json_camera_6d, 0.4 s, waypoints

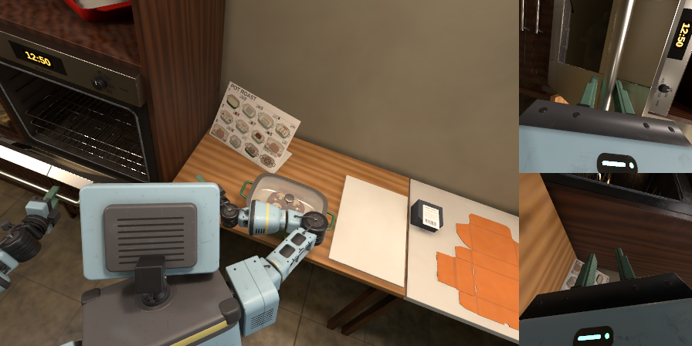R -235 29 1267, -60 -62 50, -24 -46 -86, 34. L -660 68 1021, -5 -62 78, 23 -77 -60, 28. Base. Camera 2081, 15 -62 -77
{"right": {"position": [-0.235, 0.029, 1.267], "rotation": [-0.763, 0.635, -0.124, -0.240, -0.456, -0.857], "gripper": 0.034}, "left": {"position": [-0.660, 0.068, 1.021], "rotation": [-0.972, -0.148, -0.181, 0.228, -0.770, -0.595], "gripper": 0.028}, "base": [0.000, 0.000, 0.000]}

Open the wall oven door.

{"right": {"position": [-0.235, 0.029, 1.268], "rotation": [-0.763, 0.634, -0.124, -0.241, -0.457, -0.856], "gripper": 0.034}, "left": {"position": [-0.694, 0.169, 1.050], "rotation": [-0.978, -0.128, -0.165, 0.205, -0.731, -0.651], "gripper": 0.027}, "base": [0.000, 0.000, 0.000]}
